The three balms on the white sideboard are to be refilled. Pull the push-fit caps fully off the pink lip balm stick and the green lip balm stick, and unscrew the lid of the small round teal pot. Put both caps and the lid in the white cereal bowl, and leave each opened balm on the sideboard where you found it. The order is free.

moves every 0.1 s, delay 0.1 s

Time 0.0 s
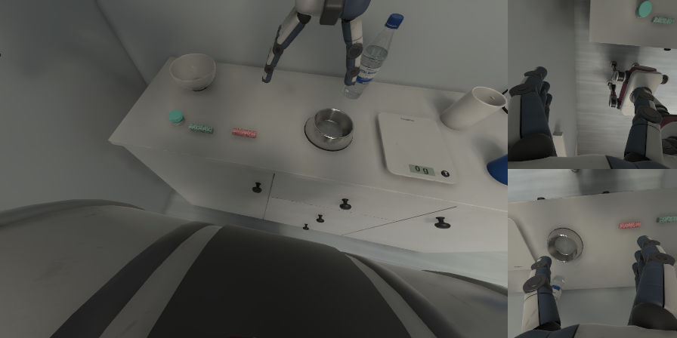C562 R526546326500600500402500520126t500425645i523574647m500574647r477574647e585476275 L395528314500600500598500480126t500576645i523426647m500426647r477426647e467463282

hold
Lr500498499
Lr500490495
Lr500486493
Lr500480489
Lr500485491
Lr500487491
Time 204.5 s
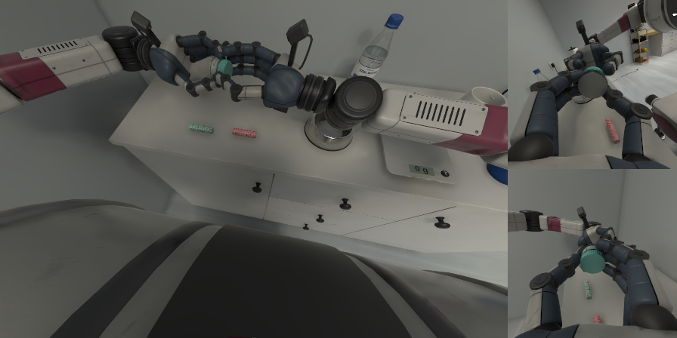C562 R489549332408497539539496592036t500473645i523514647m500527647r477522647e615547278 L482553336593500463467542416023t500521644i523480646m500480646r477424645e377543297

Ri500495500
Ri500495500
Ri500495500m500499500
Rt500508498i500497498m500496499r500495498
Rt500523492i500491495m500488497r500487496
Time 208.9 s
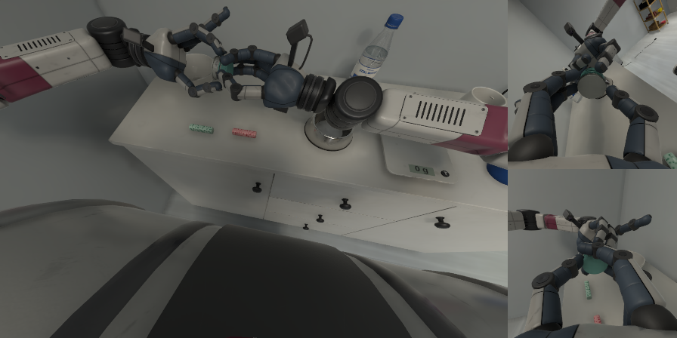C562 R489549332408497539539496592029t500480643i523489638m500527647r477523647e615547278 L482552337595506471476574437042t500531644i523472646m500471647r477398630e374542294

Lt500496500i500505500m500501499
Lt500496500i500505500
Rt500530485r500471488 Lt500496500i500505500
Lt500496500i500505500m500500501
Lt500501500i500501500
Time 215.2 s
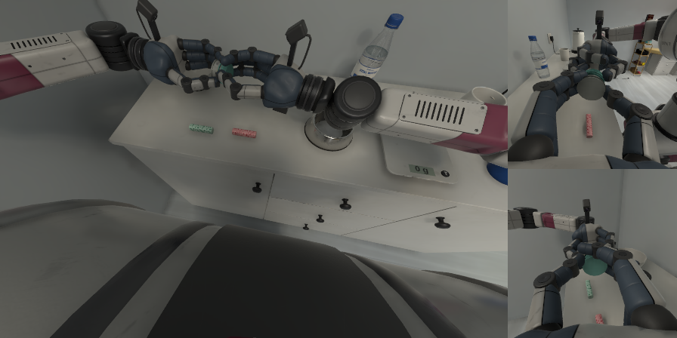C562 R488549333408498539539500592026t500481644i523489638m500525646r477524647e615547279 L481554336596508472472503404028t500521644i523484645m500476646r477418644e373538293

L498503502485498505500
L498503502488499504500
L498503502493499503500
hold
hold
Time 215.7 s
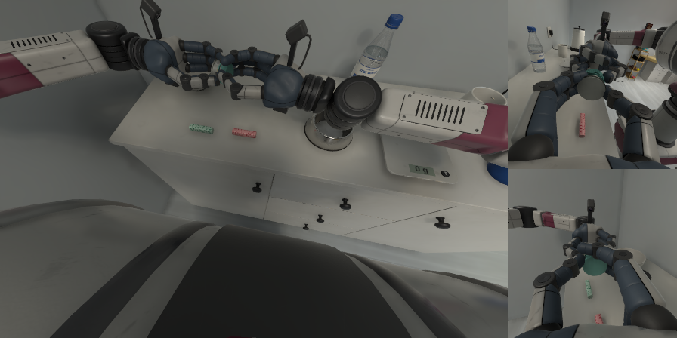C562 R489550333408498539539499592026t500481644i523489638m500525646r477524647e615547279 L481554336596508472473490404028t500521644i523484645m500476646r477418644e373537293

L498502501494500502500
L498500500491499503500
L498498500491499504500
L498497500491499503500
Rm500477492r500469486 L499498500494500502500
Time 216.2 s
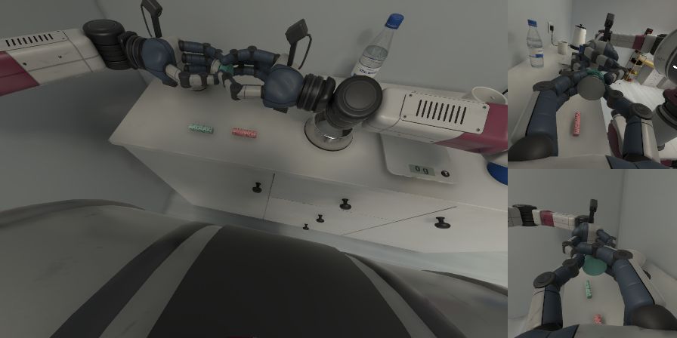C562 R489549332408498539539497592026t500480644i523489638m500524646r477524647e615546279 L481553335596509472474481405028t500521644i523484646m500476646r477418644e373536293

Rr500467484
L499499501
hold
R500500500500500500500
hold
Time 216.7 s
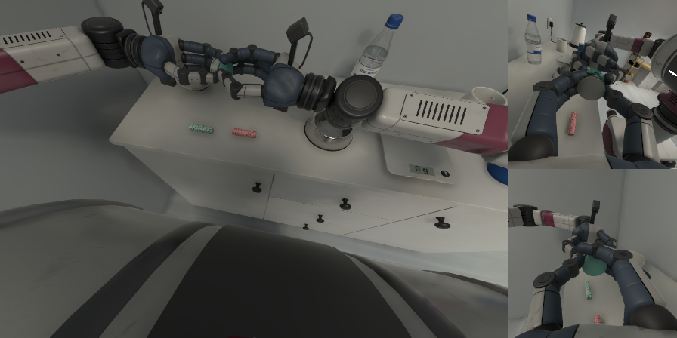C562 R489548332408497539539497592025t500480644i523489638m500523646r477524647e615547279 L481553335595510472475476406027t500521644i523484645m500476646r477418644e373536293

L499500501
hold
Rt500525489m500481494r500473490
Rt500511496m500492498r500487496
Rt500499500m500501500r500501500
Rt500498500i500502500m500502500r500502500
Rt500497500i500504501m500502500r500502500
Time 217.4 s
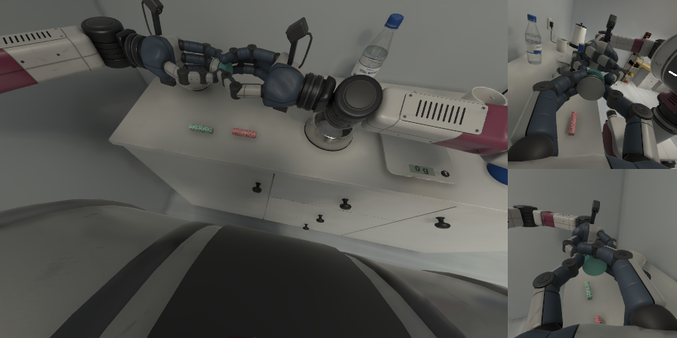C562 R488548332408497539539497592029t500479644i523489638m500525647r477526647e615547279 L481553335595509472475476406027t500521643i523484645m500476646r477418644e373536293

Rt500496500i500505501m500503500r500503500
Rt500488500i500521505m500510500r500509499
Rt500486501i500528507m500511500r500511499 Lt500467482i500526488
Rt500491500i500532506m500506500r500506499 Lt500472487i500522491m500525490r500501500
Rt500496500i500524504m500500499r500499500 Lt500476490i500518493m500522492
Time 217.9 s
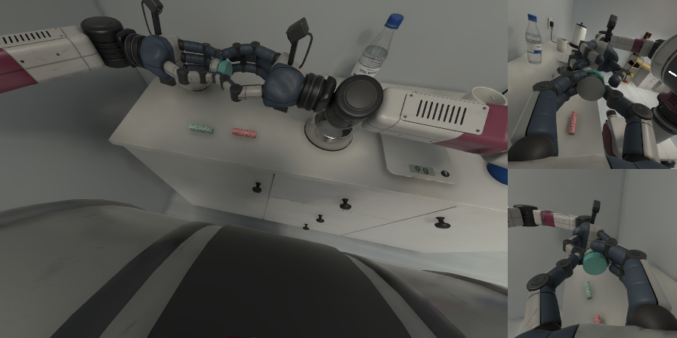C562 R489548332408497539539497592049t500468645i523512644m500535647r477536647e615547279 L481553335596510472475476406027t500521643i523483646m500476646r477418644e373536293

Ri500515502m500497500r500496500 Lr500501500
Ri500508501 Li500519492r500502501
hold
Ri500502500
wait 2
R502503499504499502500i500501500
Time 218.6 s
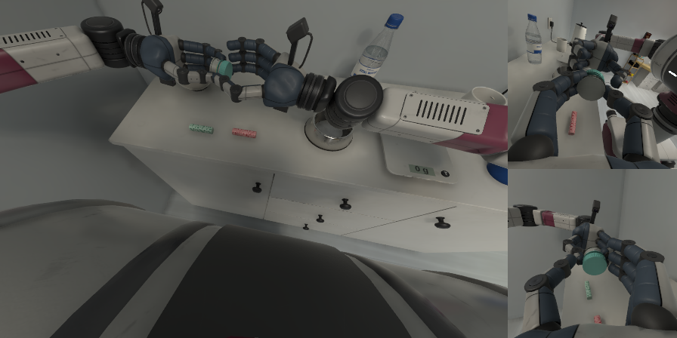C562 R489548332408497539539497592049t500466645i523532646m500533647r477533647e615547279 L481553335596510472475476406028t500521644i523483646m500476646r477421645e373536293

R505506499509499504500
R508507499519500500500
R506504498529502493500
R502502497536504489500
R500502497540504488500
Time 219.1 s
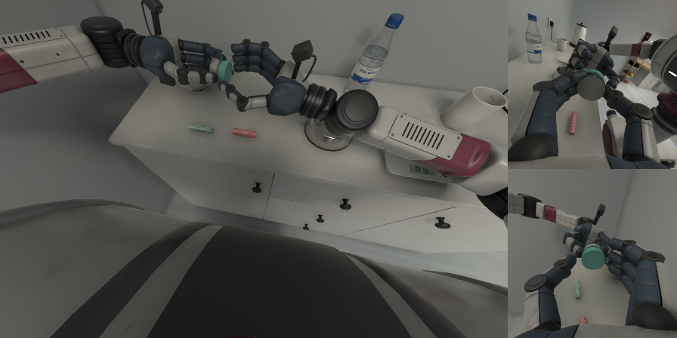C562 R491550331408489537538478590049t500466645i523532646m500533647r477533647e615564273 L481553335595510472475476406028t500521644i523483646m500476646r477421645e373536292

R500503498541504487500
R499503499542504486500
R497502499541504487500
R496502500539504488500
R495502502532503490500e480523495
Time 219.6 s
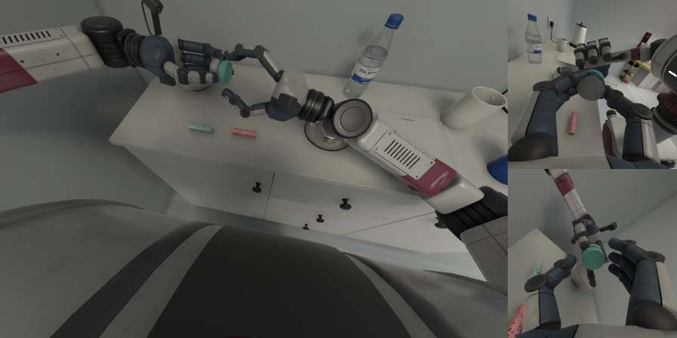C562 R491552330407484533528412538049t500466645i523532646m500533647r477533647e607581267 L481553335595510472475476406028t500521644i523483646m500476646r477421645e373536293

R494501502523502492500e484515498
R495501502513501496500e491507500
R497501501t500502500i500498500m500498500r500497500e496502501
Rt500505500i500495500m500495500r500495500e499501500
Rr500495500
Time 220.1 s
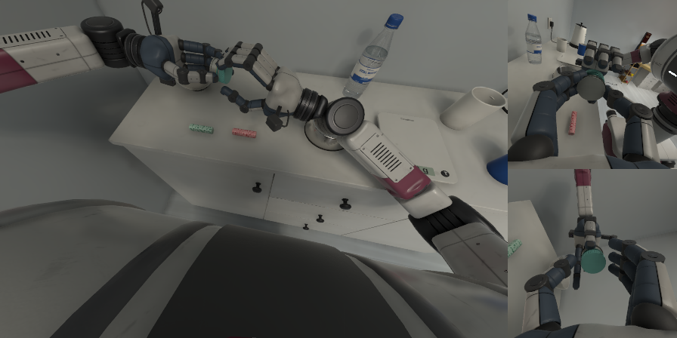C562 R488552331406483530518402502049t500466645i523532646m500533647r477532647e600589266 L481553335596510472475476406028t500521644i523483646m500476646r477421645e373536293

Rt500505500i500495500m500495500r500495500
Rt500505500i500496500m500495500r500495500
R499500500t500505500i500496500m500495500r500495500
Rt500505500i500496500m500499500r500495500
Rt500505500i500496500m500501500r500495500
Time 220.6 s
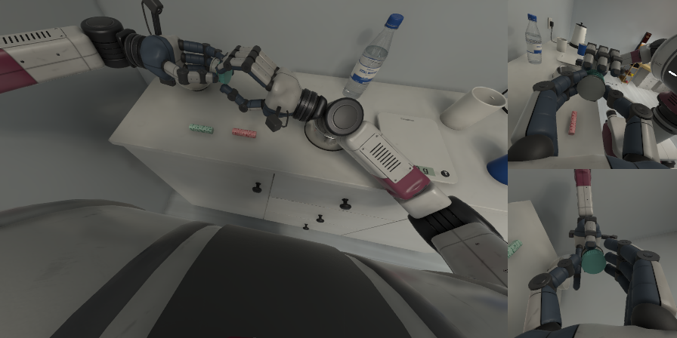C562 R488552331406483530518402502036t500473645i523525646m500527647r477525647e600588266 L481553335595510472475476406028t500521644i523483646m500476646r477421645e373536293

Rt500500501i500496500r500499500
Rt500499500i500496501
Ri500496501
Ri500495500
Ri500494500
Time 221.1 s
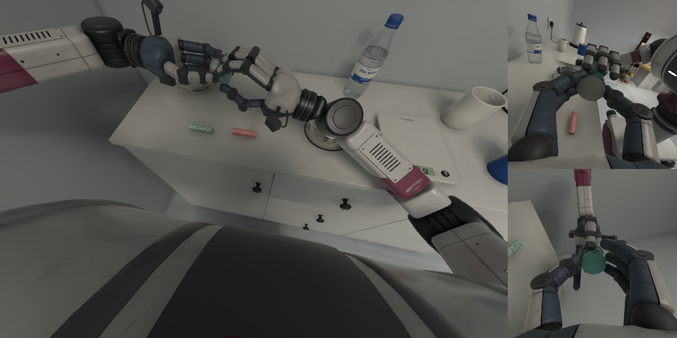C562 R488552331406483530518402502036t500474645i523520647m500528647r477524647e600588266 L481553335595510472475476406028t500521644i523483646m500476646r477421645e373536293

Ri500494500
Ri500494500
Ri500494500
Ri500494500
Ri500494500
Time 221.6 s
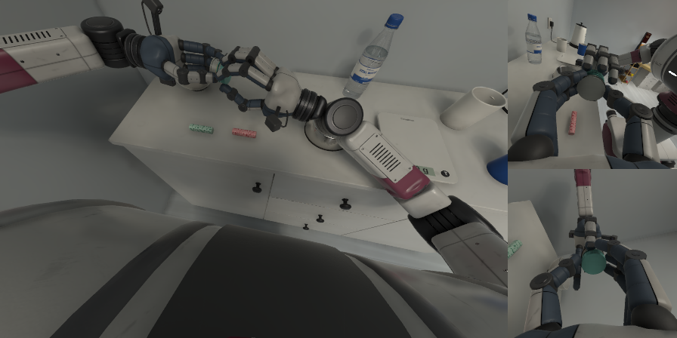C562 R488552331406483530518402502036t500474645i523512647m500528647r477524647e600588266 L481553335595510472475476406028t500521644i523483646m500476646r477421645e373536293

Ri500497500m500499500
Rt500511497i500495497m500494498r500493498
Rt500519493i500492495m500489497r500489496
Rt500520492i500492495m500489497r500488496
Rt500522491i500493496m500487496r500485495
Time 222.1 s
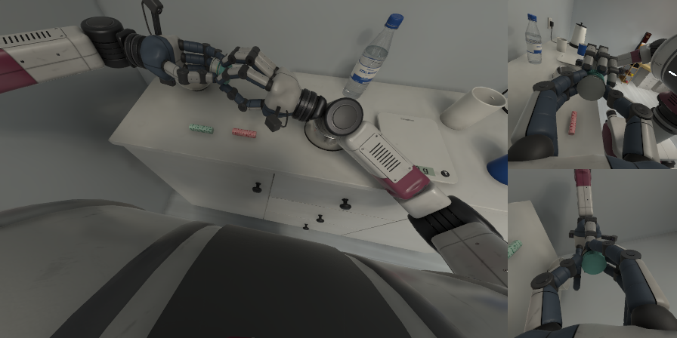C562 R488552331406483530518402502031t500477644i523504645m500526646r477523647e600588266 L481553335595510472475476406028t500521644i523483646m500476646r477421645e373536293

Rt500524489i500494497m500484495r500483494
Rr500482494
Ri500497499m500483495
Rr500481494
hold
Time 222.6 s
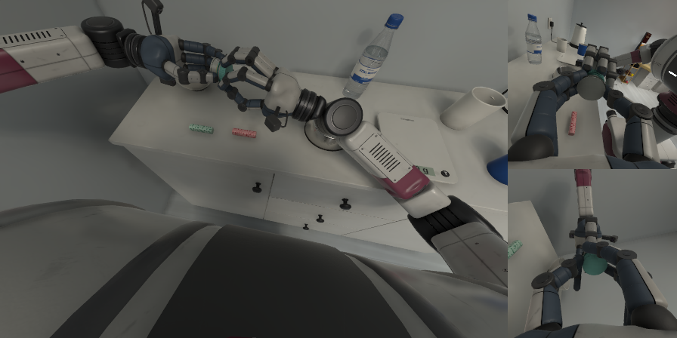C562 R488553331406483530518402502029t500479643i523495640m500526646r477524647e600588266 L481553335596510472475476406028t500522644i523483646m500476646r477421645e373536293

R501500500506501498500
R501501500513502495500
R501501501517502494500t500527488i500498499m500481494r500479493 Lt500472487i500521491m500525490r500501500
R501501501518502495500t500530485i500496498m500479493r500477492e491510496 Lt500468484i500524489m500528488
R501501501518502495500t500526488i500498499m500481494r500479493 Lt500465481i500527487m500531486
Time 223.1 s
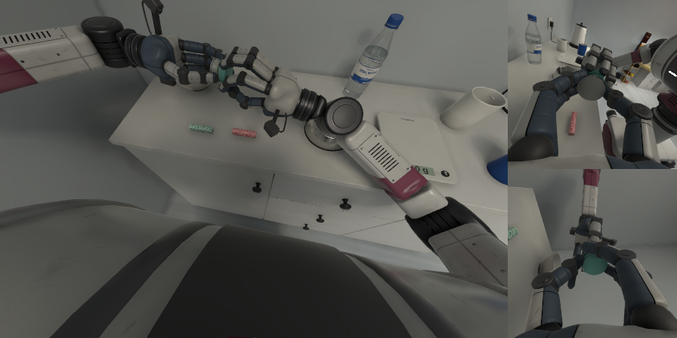C562 R488553331406484529511402483029t500479643i523494640m500526646r477523647e599589265 L481553335596509472475476406028t500521644i523483646m500476646r477422645e373536293

R501501501517501494500t500526488e500499501 Lr500501500
R501500500512501496500t500529485i500499499m500478493r500477491
R501499500t500533482i500497498m500476492r500475490
hold
R501499500i500498499
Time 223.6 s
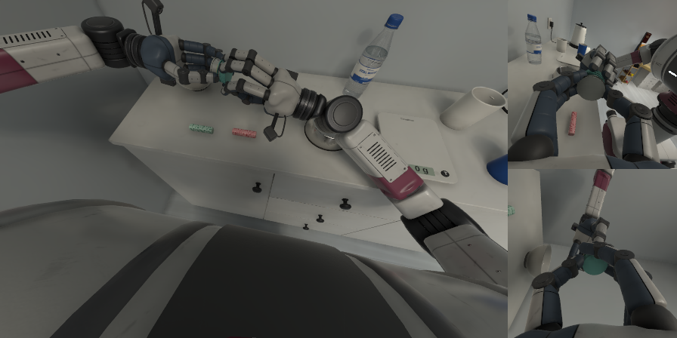C562 R488554332405484528505407463029t500480643i523491638m500526646r477524647e598591265 L481553335596509472475476406027t500521644i523483646m500476646r477423645e373536293

Rt500532483r500474490
R501499500506500498500
R501500501512501496500
R501500501516502495500e500500500
R501500501517502495500e503497502
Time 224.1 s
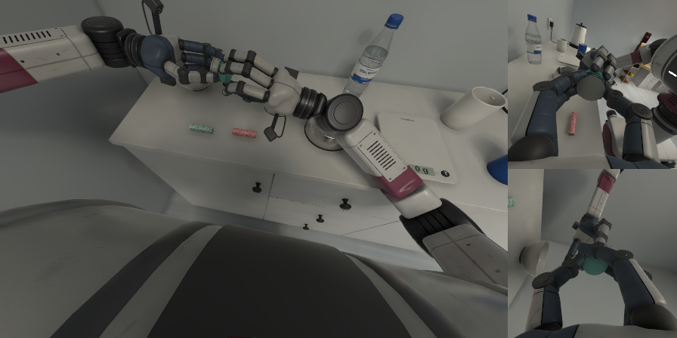C562 R488554332405485527501412453029t500480643i523489637m500526646r477524647e597591265 L481553335596509472475476406027t500521644i523483646m500476646r477423645e373536293

R501500501517501495500
R501500501516501495500
R501499500516502495500e501498501
R501499500516502495500e504495502
R501499500512501497500
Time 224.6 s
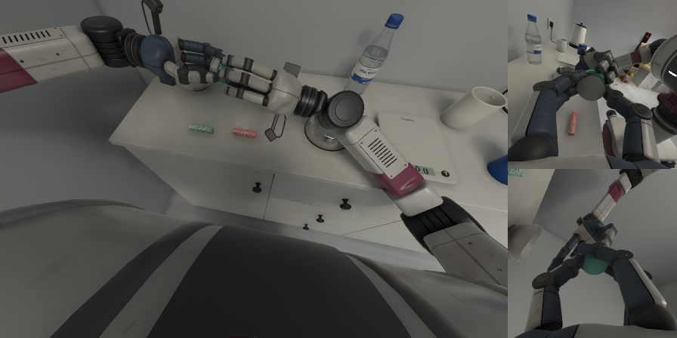C562 R488554332404486525492428431029t500480643i523489637m500527646r477524647e597590266 L481552335595509472475476406027t500521644i523483646m500476646r477423645e373536293

hold
hold
hold
Lt500468484i500525489m500528489
Lt500482495i500508498m500514497
Lt500509507i500485506m500491505r500502501
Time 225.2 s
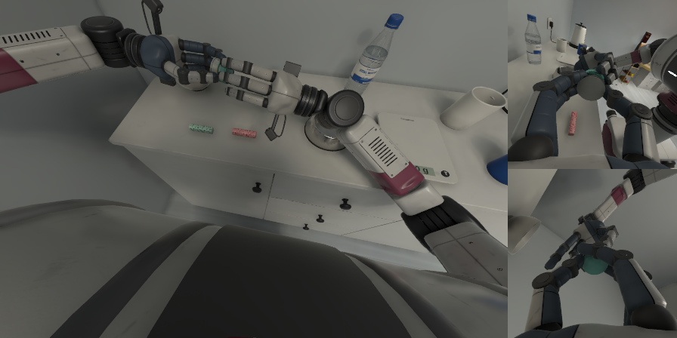C562 R488554333404486525489436424029t500480643i523489637m500527646r477524647e598590266 L481553335595510472475476406027t500521644i523483646m500476646r477423645e373536293

Lt500541505i500458504m500471505r500503501
Lt500551501i500449500m500461502
Rt500530484m500475491r500473489 Lt500545497i500467498m500468499r500502501
Lt500527494i500479495m500479496
R500500500 Li500489497m500485496
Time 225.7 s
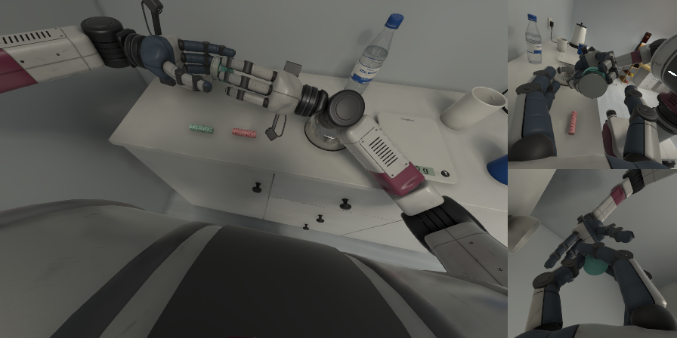C562 R488554332404486525489436424028t500481643i523489637m500527646r477525647e598590266 L481553335595510472475476406111t500567649i523436650m500438650r477426646e373536293

Lt500507497i500492497
R505501499t500526487i500502501m500477492r500474490 L495499502t500497498i500504498m500502498r500507500
R517503497t500521491i500505503m500480494r500477492e515496492 L482498506t500490499i500510499m500510499r500512500
R523505497500499497500t500519492m500481494r500478492e525487493 L472497509502501501500t500489499i500511499m500510499r500511499
R516504500499498491500 L470497511507503502500t500490499i500511499m500510499r500511499
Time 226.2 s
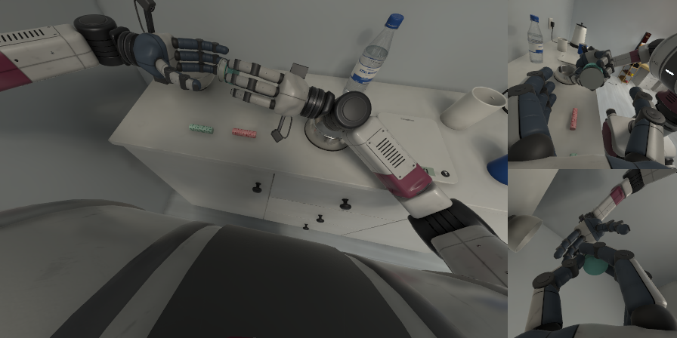C562 R492554332404486525489436424028t500481643i523491638m500527646r477525647e600589264 L477552336596510472475476406118t500569646i523434647m500434647r477433647e372536291

R507502504497498486500 L474498511513505504500t500492500i500512500m500511500r500511500
R503502507497498483500 L481499509520508507500t500493500i500513500m500512500r500513500
R503503508497498482500 L488499507524511509500t500494500i500513500m500512500r500513500
R503503509497497482500 L490499507525511509500t500493500i500513500m500512500r500512500
R501503509497497482500 L490500507525511509500t500493499i500513500m500512500r500512500
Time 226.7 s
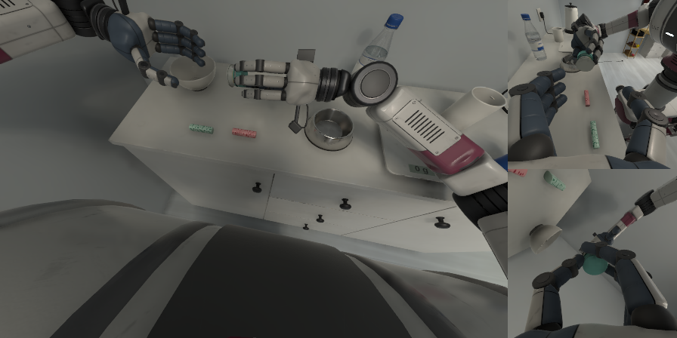C562 R496557334403511522476438426029t500479643i523494640m500526646r477524647e611571272 L465552341590527466465499406089t500557645i523452646m500451647r477451646e372532292

R500503509497498482500e497468520 L489500507525511509500t500491499i500505500m500512500r500511500
R501503509497498482500e493470519 L490499506526511509500t500490500i500505500m500505500r500505500
R501503509496497482500 L491500506526511509500t500489500i500504500m500505500r500504500
R500503509497497482500 L491500506525511509500t500489500
R500504508497498482500 L491502506523513509500t500490500
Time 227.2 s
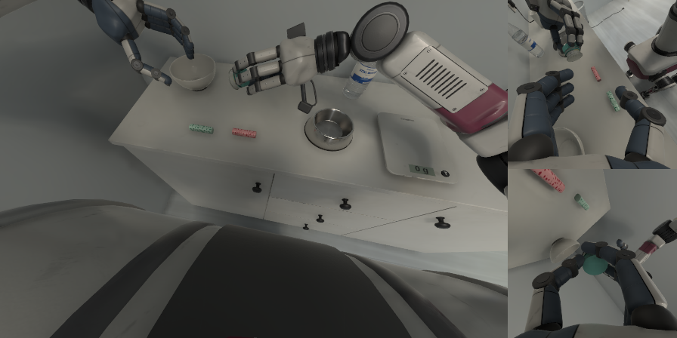C562 R497560339413546514459445428029t500479643i523494640m500526646r477524647e609554282 L458552345575560471442536427062t500544645i523464646m500464647r477464646e374527294

R500504508497498482500 L492502506521516508500i500505500m500505500r500505500
R499504508497498482500e480474517 L493502506519520507500t500499500i500501500m500501500r500501500e509497509
R498505508497498482500e477476516 L493503506517522507500t500494500i500503500m500503500r500503500
R499505507497498482500e476476515 L493504506517522507500t500498500i500498500m500499500r500499500
R499506507497497482500t500523491i500499500r500478492 L493503505517522507500t500499500
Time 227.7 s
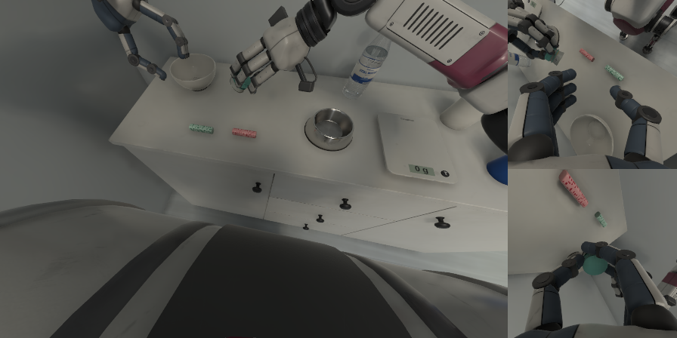C562 R497563344432573508445457428029t500479643i523494640m500526646r477524647e600539291 L454555349555579474418547467050t500536645i523468646m500468647r477467647e378524298

R497508508497497482500t500521492i500500501 L494503505517522507500i500498500m500498500
R496512510497498483500t500525489i500498499m500480493r500477491 L495504505517522507500
R495514510497498483500 L494505505516522507500
R494515508498498482500m500481494 L495505505516523507500
R493517507498498482500t500529486i500498499m500479493r500475491 L495505504516523507500
